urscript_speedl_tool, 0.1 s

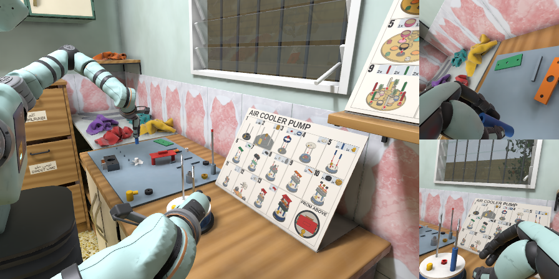R -47 300 453, -24 66 71, 70 -39 60, 12, tips 13 27 104, 18 52 106, 4 52 105. L -310 340 1086, 0 100 0, 12 0 -99, 7, tips 13 -29 104, 18 -49 105, 3 -47 105. Base. Camera 464, 0 32 95, 100 1 0

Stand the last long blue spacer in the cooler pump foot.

speedl(in_tool([0.000, 0.000, 0.000, 0.00, 0.00, 0.00]), a=5) # right
rq_move(217) # right
set_thumb([0.000, 0.000, 0.000]) # right
set_index([0.000, 0.000, 0.000]) # right
set_middle([0.000, 0.000, 0.000]) # right
speedl(in_tool([0.139, 0.169, -0.061, 0.02, -0.02, 0.62]), a=5) # left
rq_move(255) # left
set_thumb([0.000, 0.000, 0.000]) # left
set_index([0.000, 0.000, 0.000]) # left
set_middle([0.000, 0.000, 0.000]) # left
set_base([0.000, 0.000, 0.00])
